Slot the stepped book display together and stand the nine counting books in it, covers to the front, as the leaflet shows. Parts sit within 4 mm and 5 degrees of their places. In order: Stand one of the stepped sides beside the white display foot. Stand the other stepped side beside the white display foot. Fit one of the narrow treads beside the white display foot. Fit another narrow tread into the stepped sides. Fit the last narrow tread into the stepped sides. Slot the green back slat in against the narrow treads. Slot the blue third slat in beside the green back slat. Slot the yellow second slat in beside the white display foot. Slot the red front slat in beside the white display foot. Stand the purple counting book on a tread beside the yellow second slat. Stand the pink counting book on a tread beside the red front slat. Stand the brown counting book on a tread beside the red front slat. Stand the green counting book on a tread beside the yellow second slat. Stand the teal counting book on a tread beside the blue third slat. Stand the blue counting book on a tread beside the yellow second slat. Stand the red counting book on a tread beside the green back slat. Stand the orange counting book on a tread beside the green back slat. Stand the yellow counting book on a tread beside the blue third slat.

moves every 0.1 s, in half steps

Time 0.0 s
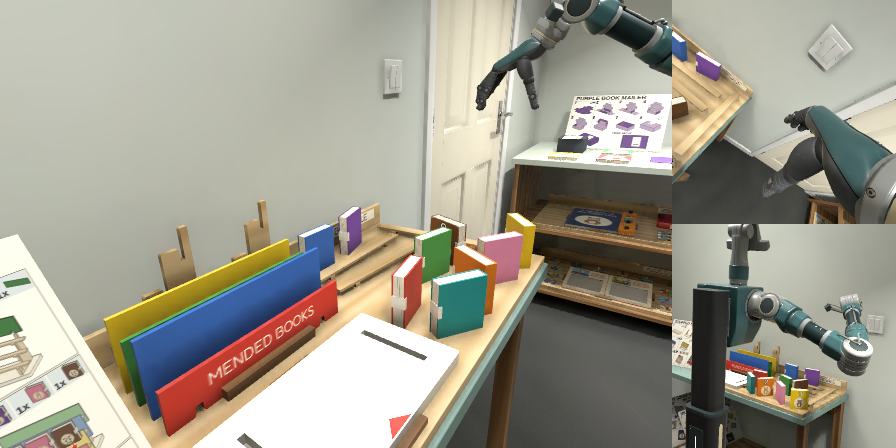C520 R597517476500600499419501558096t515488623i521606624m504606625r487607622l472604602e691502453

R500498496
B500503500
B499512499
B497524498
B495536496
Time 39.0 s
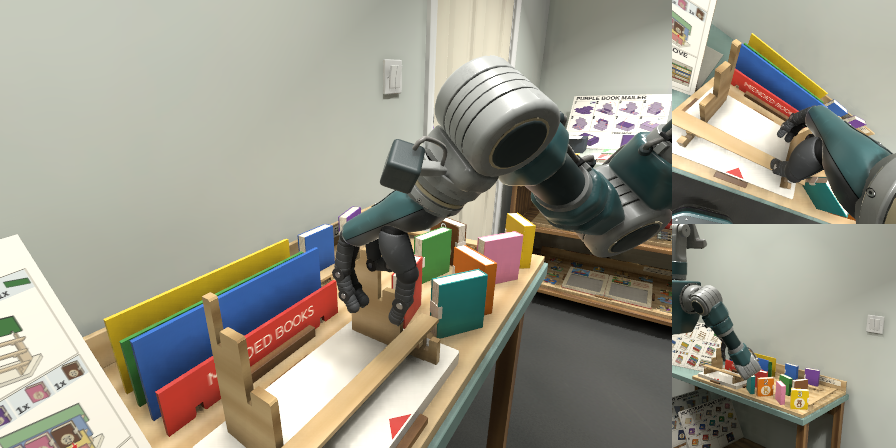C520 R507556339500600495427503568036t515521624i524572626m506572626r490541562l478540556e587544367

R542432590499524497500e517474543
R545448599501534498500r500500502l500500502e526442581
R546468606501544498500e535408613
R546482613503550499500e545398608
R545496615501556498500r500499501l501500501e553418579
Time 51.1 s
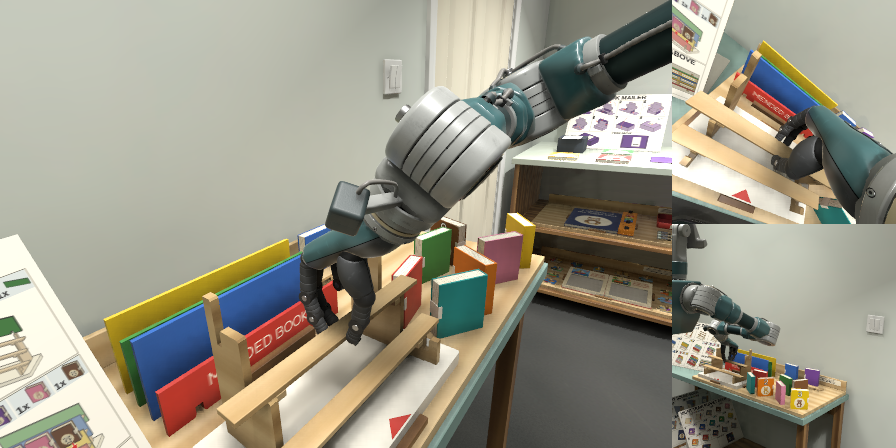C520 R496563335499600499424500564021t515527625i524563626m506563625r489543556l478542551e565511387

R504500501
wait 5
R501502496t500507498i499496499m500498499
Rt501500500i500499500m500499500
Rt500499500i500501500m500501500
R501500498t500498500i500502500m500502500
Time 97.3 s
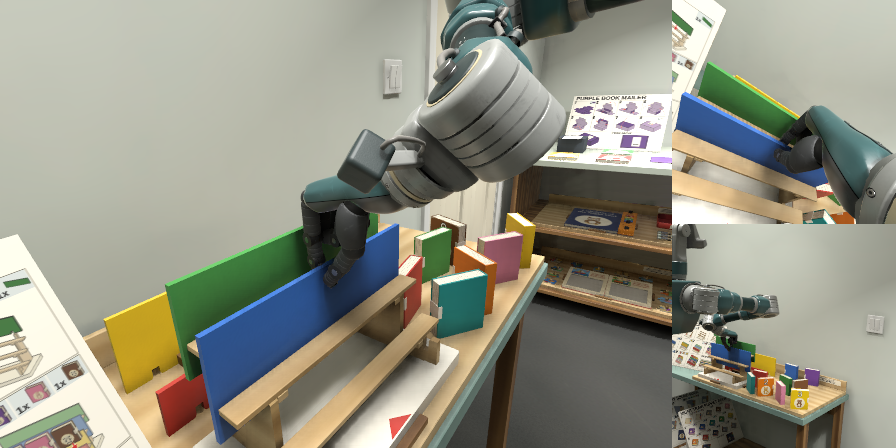C520 R493548338480596517432473568000t516538624i517554626m507545563r490543556l478542551e549482385

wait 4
R501500498t501505498i501494498
Rt501500500i500499500
Rt500499500i500501500
Rt500498500i500501500
R499498497t500498500i500502500
R499496497t500497500i500503500
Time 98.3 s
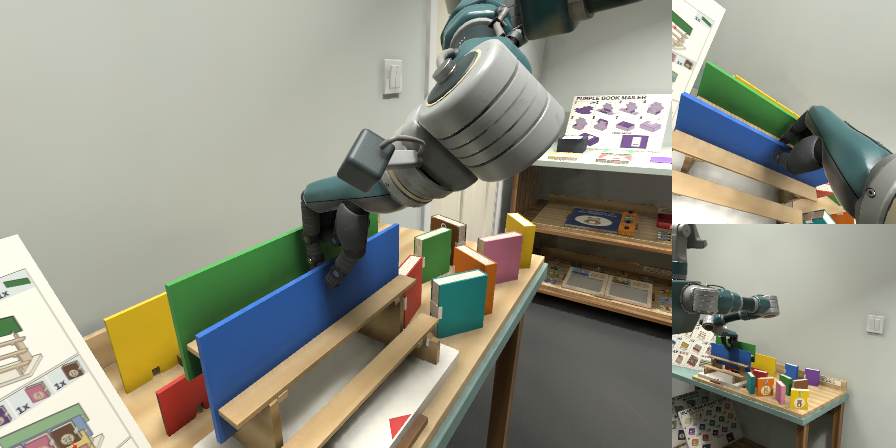C520 R493548338480596517432474568000t516535624i517556626m507545563r490543556l478542551e549482385

R501492496t500493500i499508499m500499504r500498503l500499503
R501486496t500495500i499506499r500497504
R501470498t500497500m500499508r500498506l501498506
R498454499t499501500r500500504
R487438506499500497500r500500503l500500503e506460507
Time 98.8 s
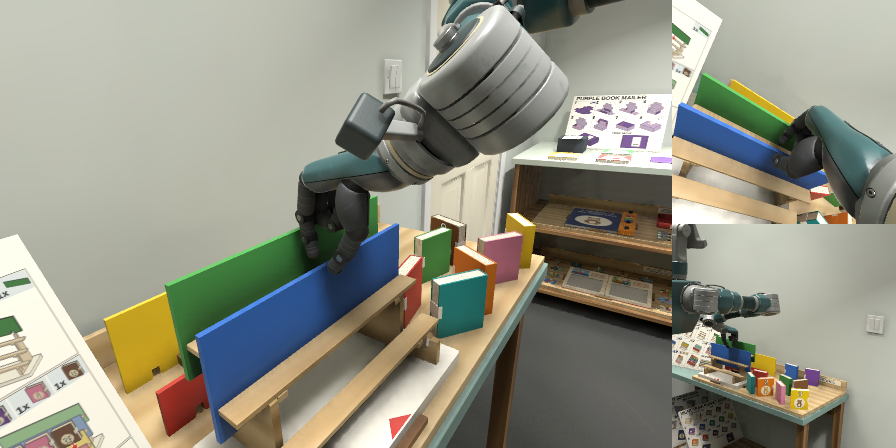C520 R493542338480596517432473568008t516530624i516562625m507543570r490540562l479539556e550479386

R473430515498500495500i499500500m500500502r500500502l500500502e508452512
R448444533495500491500m500500502r500500502l500500502e518458514
R429472549491500490500r500500502e519478516
R419510565489500489500m499500502r500500502e515500512
R414534571488500491500l501500501e508518507
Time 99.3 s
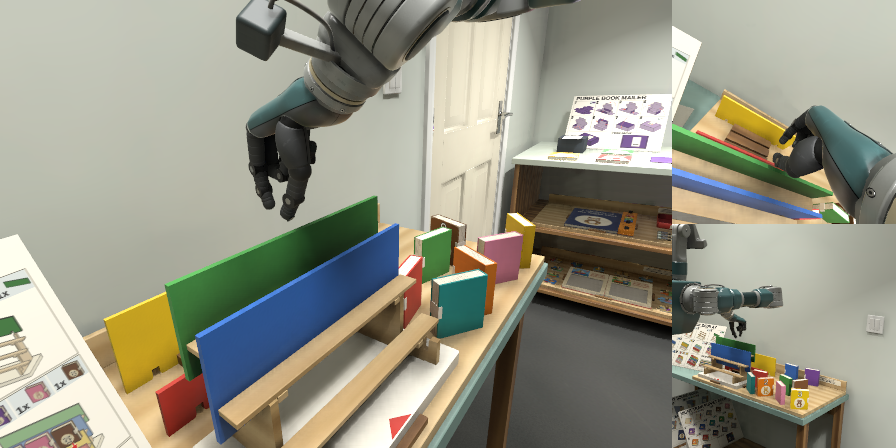C520 R478532349487599511430483569007t515531624i515563625m507543573r490541565l478539559e553471389

R416554570492498493500
R420562567493498495500
R423564564497500497500e480536481
R426562561499500497500e475532475
R440560549e472536472
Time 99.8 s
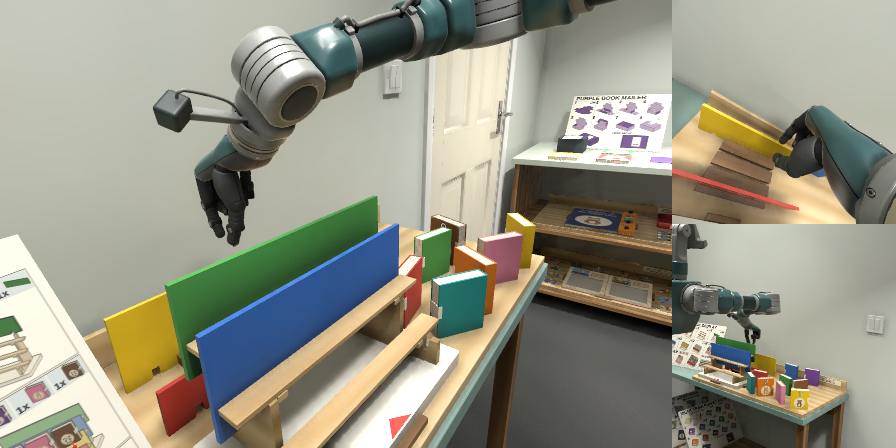C520 R457547367494600506429491570007t515531624i515563625m506543574r490541566l479539560e550479386

R455556538500500500500
R475548520
R488538508
R498526499502500501500
R500514496
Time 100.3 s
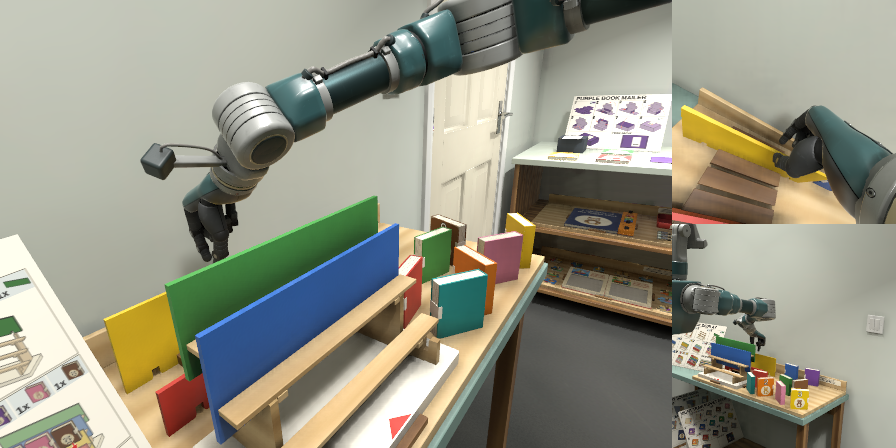C520 R451559373494600505429492570007t515531624i515563625m506543574r490541566l479539560e546486382

hold
hold
hold
R501508496
R500516496
R500522496
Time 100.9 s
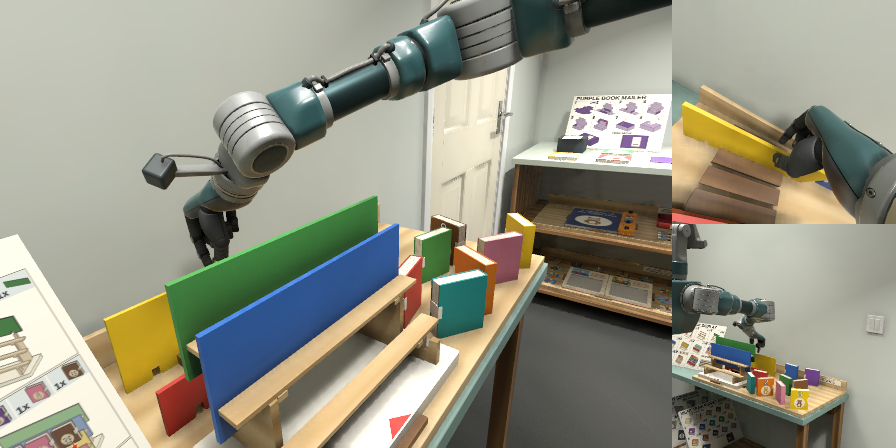C520 R451561373494600506429492570006t515531624i515563625m506543574r490541566l479539560e546488381

R501520496t500502500i500497500
R501518498t500504500i500495500
R501512498i501495500
R501510498t500504500i501494500
R501508498t500504500i501494500
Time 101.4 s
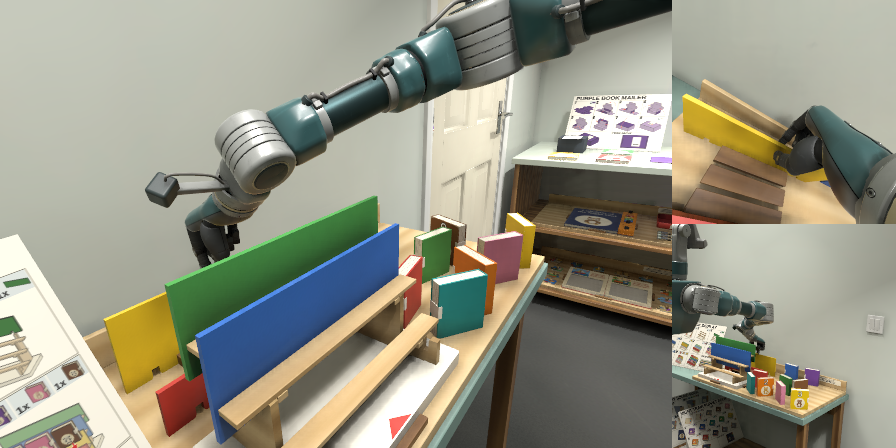C520 R450565373494600506429492570000t515535624i516557626m506543574r490541566l479539560e546490380

Ri500495500
Rt500504500i500496499
R501500496t501503499i501495498
Rt501507497i502491496m501500498r500500498l500500498
Rt501511496i502488495m501500497r500500497
